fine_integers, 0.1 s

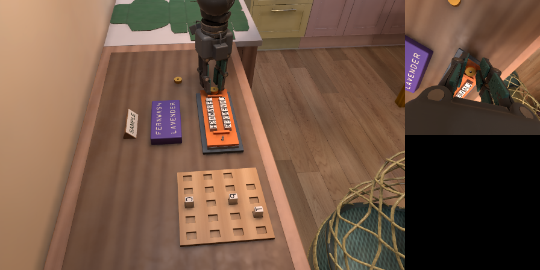R 717 -103 60, 0 0 -100, -85 -52 0, 27. Camera 630 606 555, 11 -71 -70, -99 -16 1
71652,-10269,6027,-27381,15299,-8,2738

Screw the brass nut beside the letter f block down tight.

72007,-9938,6099,-29878,9532,13,2741
